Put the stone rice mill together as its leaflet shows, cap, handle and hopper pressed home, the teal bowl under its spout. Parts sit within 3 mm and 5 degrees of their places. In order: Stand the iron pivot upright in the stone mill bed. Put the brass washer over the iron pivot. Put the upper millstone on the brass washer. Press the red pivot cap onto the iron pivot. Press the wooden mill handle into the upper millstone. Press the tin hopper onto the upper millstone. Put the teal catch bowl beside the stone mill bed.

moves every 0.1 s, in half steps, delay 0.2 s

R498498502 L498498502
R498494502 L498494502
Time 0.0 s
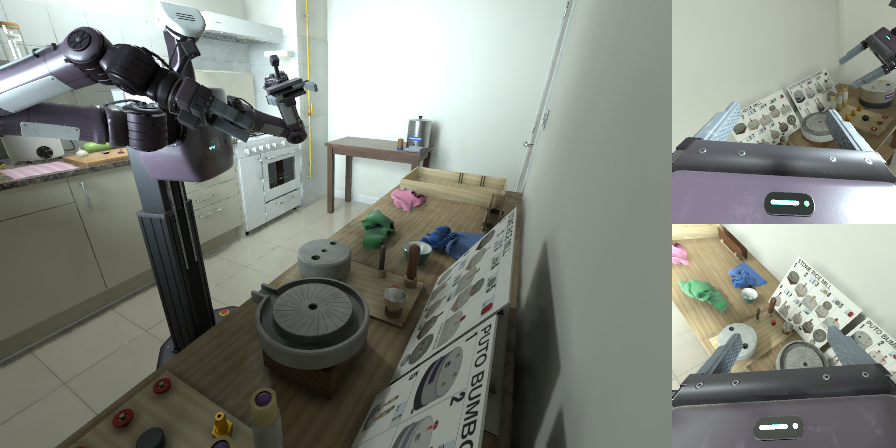C525 R452521407585550515535466413110e320512396 L466506484544507410414531460110e445547604

R498482502e502484498 L498484502e500486500
R497468504e502468498 L497468504e498472502
R497456504e502458498 L497456504e500458500
R497450504e504458497 L496450503e504454497
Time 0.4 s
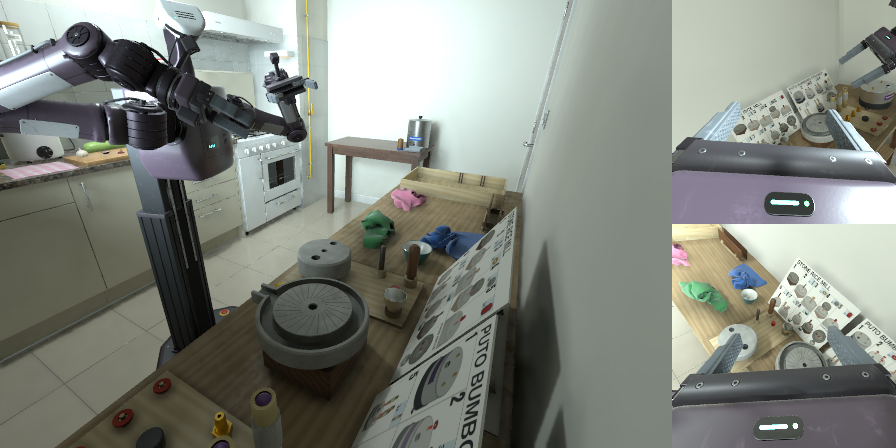C525 R452518407585550515535466412110e320510396 L466503484544507410414531460110e446546604

R498454502e504458497 L498454502e503458496
R498458502e502458498 L498458502e500460500
R498458502e502458498 L498460502e500462500
R498458502e502458498 L498458502e500460500
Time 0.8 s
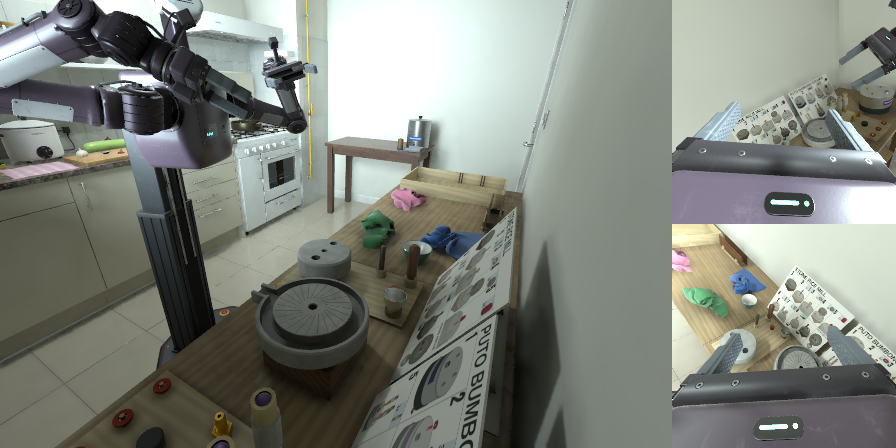C525 R452508407585550515535466412110e321501395 L466493484544507410414531460110e446536603

R498456502e502458498 L498456502e500458500
R498456502e502458498 L497458504e500460500
R497462504e502462498 L497462504e498466502
R497468504e500462500 L497468504e494470503
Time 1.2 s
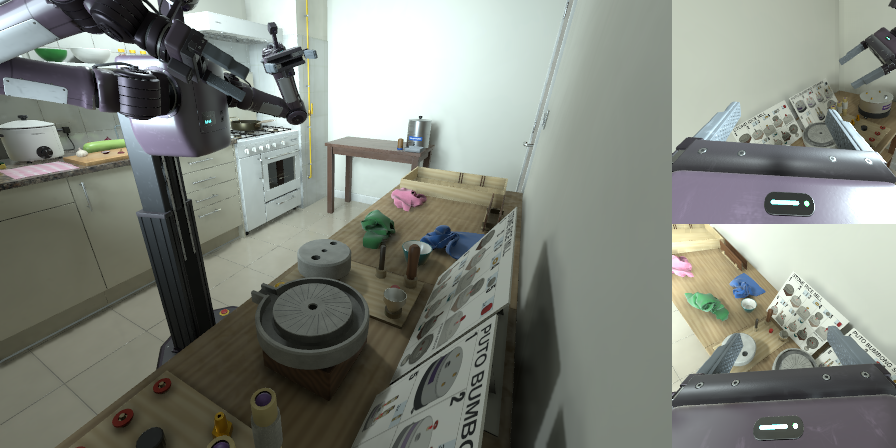C525 R452499407585550515535466413110e321492395 L466483484544507410414531460110e446526603

R498476502e498466502 L498478502e491478505
hold
hold
hold
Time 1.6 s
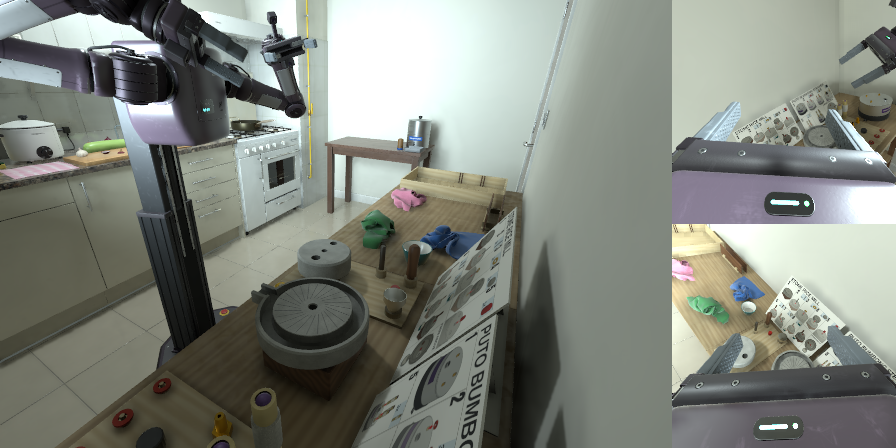C525 R452493407585550515535466412110e320484396 L466478484544507411414531460110e445519604

hold
hold
B500499498
B502492491
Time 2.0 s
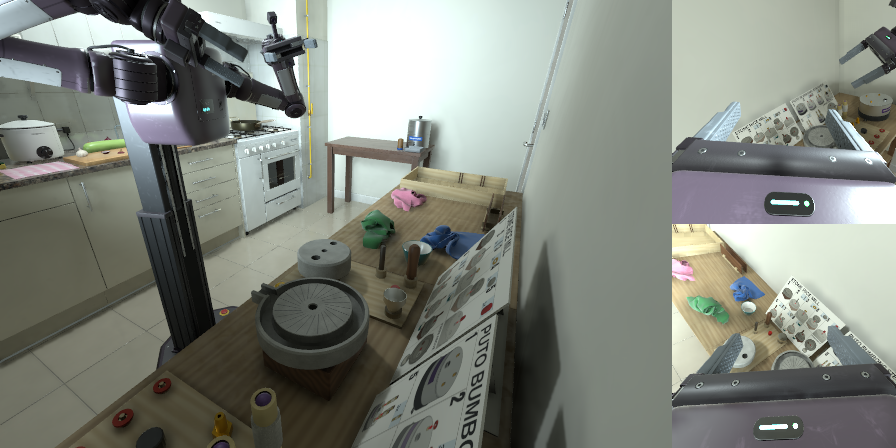C525 R452493407585550515535466412110e320483396 L466478484544507410414531460110e445519604

B505480478
B508467465
B510458454
B511451447
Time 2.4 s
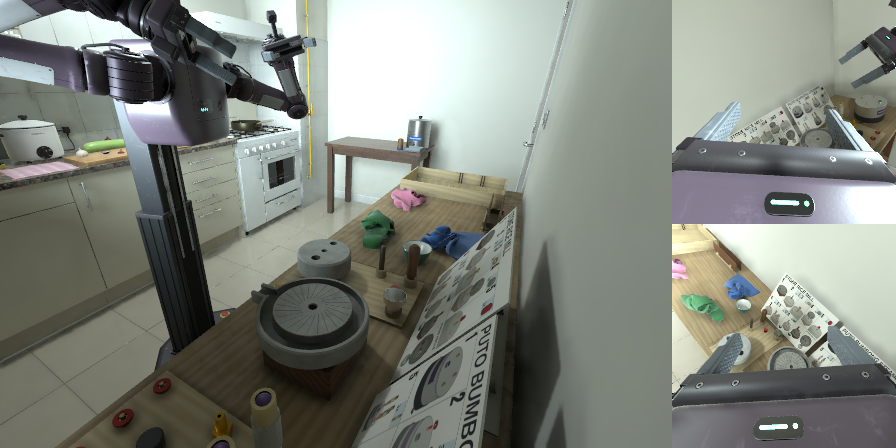C525 R448492400586550510531465411110e317483393 L466478477540506408412531464110e449519597

B511448443
B511449444
B510453448
R496494514 B508459455
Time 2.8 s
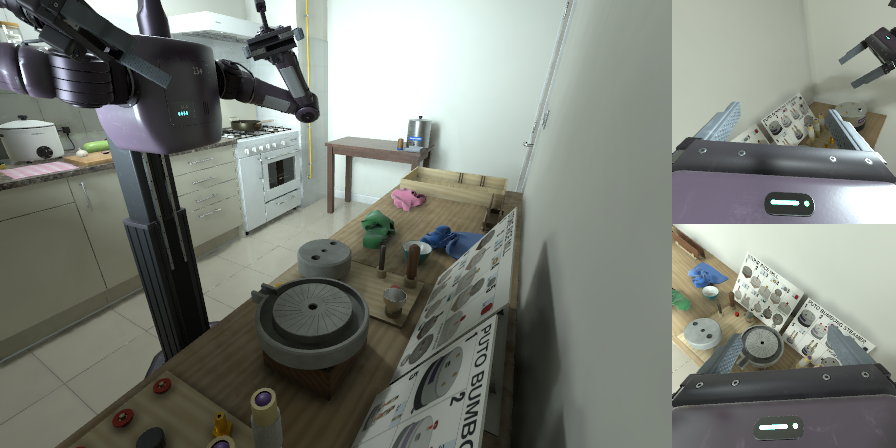C525 R430494361587550496515467407110e301483381 L460478434524507403407531479110e463519561

B506469465
B505481477
B502492491
hold
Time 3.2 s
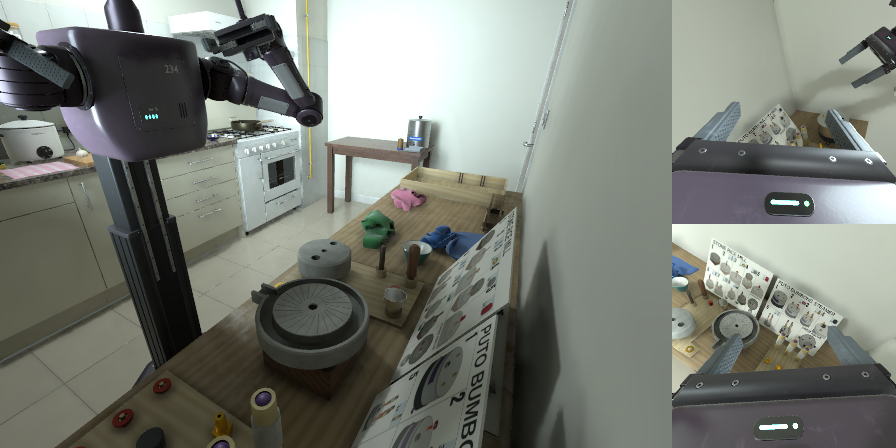C525 R411493338586550485503467406110e284484372 L450478405512508401405531491110e470519529

hold
L497498506
hold
hold
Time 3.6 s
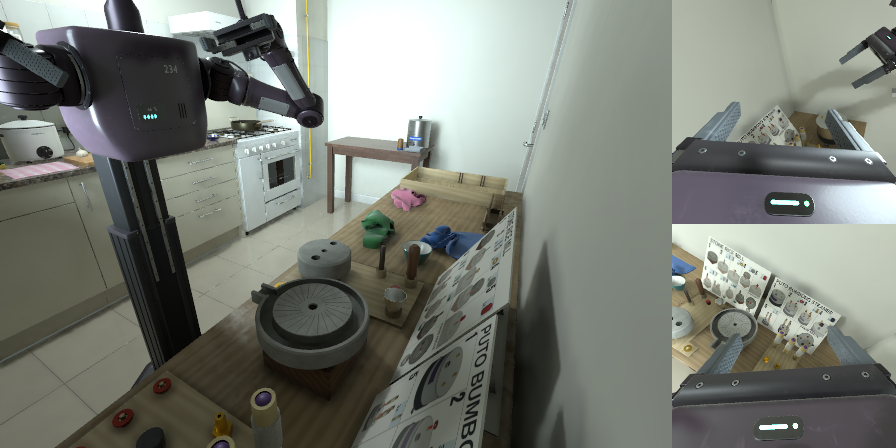C525 R411493339585550485503466406110e282483371 L450478407511507401405531492110e471519526

hold
hold
hold
hold
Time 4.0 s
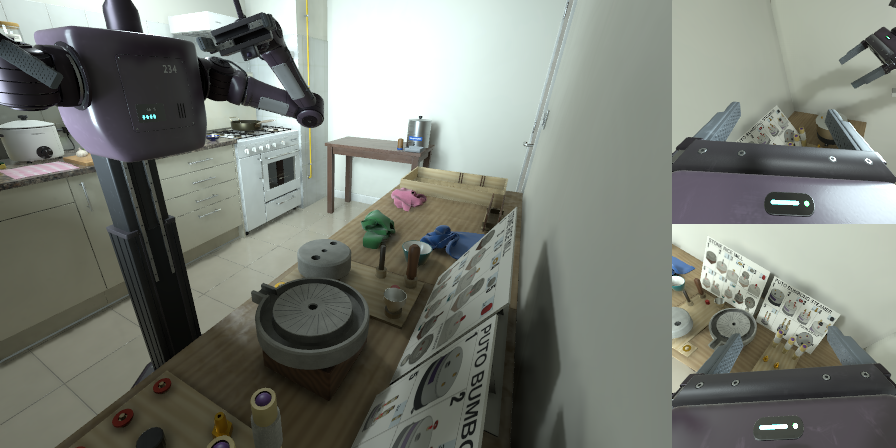C525 R410493337585550485503466406110e282483371 L450478404511507401405531492110e471519524

R506520503 L511518511500498500460
R514546500502502502500 L522540513502496502460e472556516
R520560501507506507500 L532554518505494507460e461612461
R524568501509508509500 L540562521507488511500e447632424
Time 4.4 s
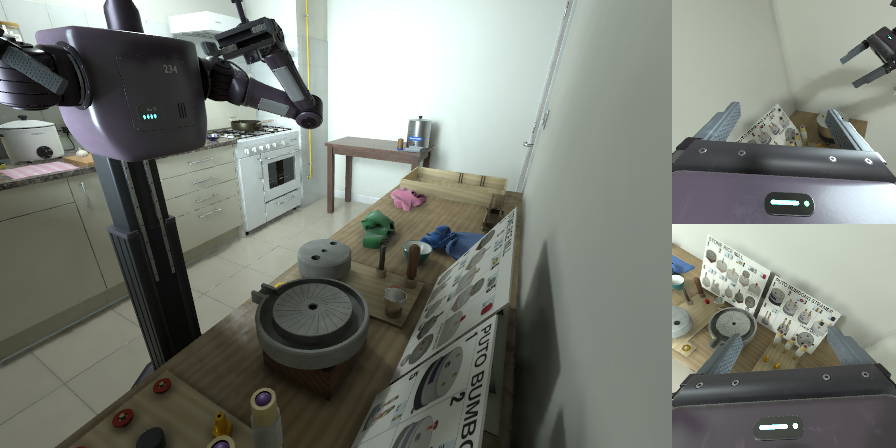C525 R412497337585550485503466406110e282483371 L452481406512508401405531491110e470520526

R526578501511508511500 L545570522510482513500e442608432
R526586501512510516500 L549576527514478516460e450566469
R528594502512514516500 L550580531518474518465e470524528
R530598502512514516500 L552582533517474520500e486484577
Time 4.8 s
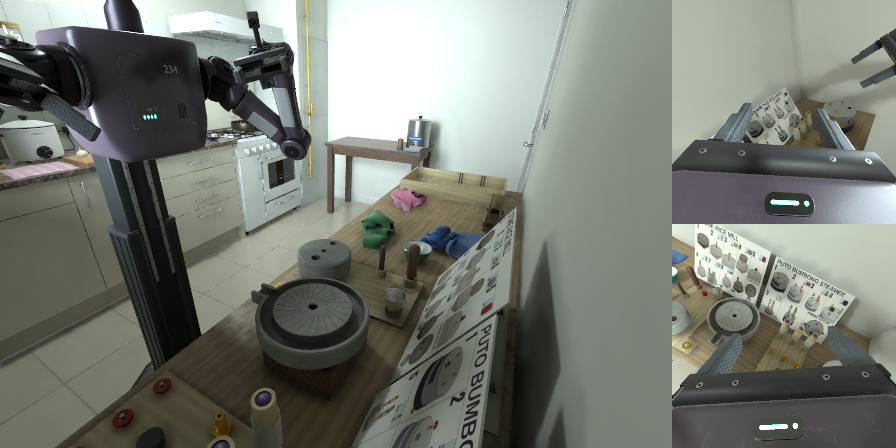C525 R418513337580558484500474404110e287481364 L461495410520515403404523483073e459545516

R532598504514512518500 L554584533515474520500e486480575
R532598504514512518500 L554584531515474520500e482494546
R530598500514514516500 L553584529515474520500e482502526
R530598500514514516500 L550584531517474520500e485504518
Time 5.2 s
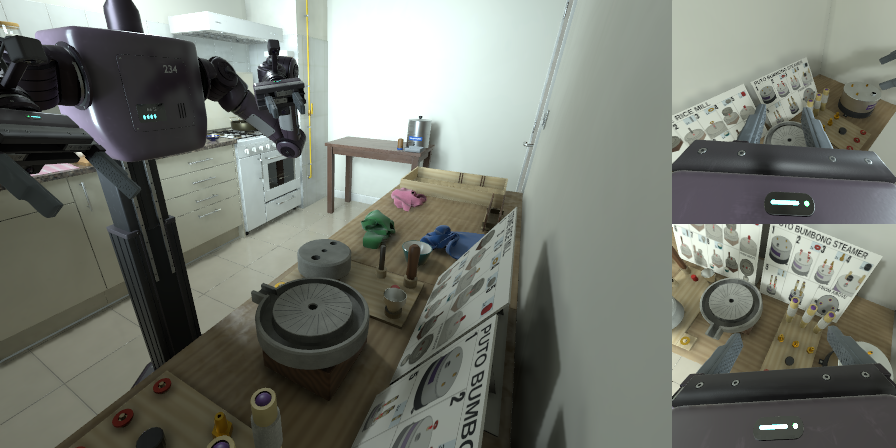C525 R425535337570570483493484402110e299482348 L473514417535531412406512467045e453546527

R530598502514514518500 L550582533517474520500
R530598504514512518500 L550580533515474520500
R528596504514512516500 L548584535515474520500
R528592504512512514500 L546584534516476518500e504484513
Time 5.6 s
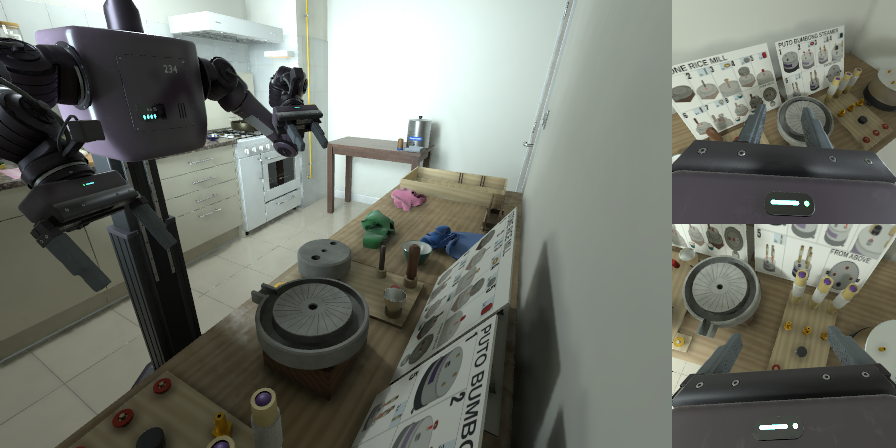C525 R431555336560579485485492401110e316494335 L483530422544546423412504452045e449546532

R526580503509510511500 L546584534518476518500e513480512
R518558502 L548582537517474520500
R510532501502502502500 L544580536515474520500
R502512502 L542582534515474520500
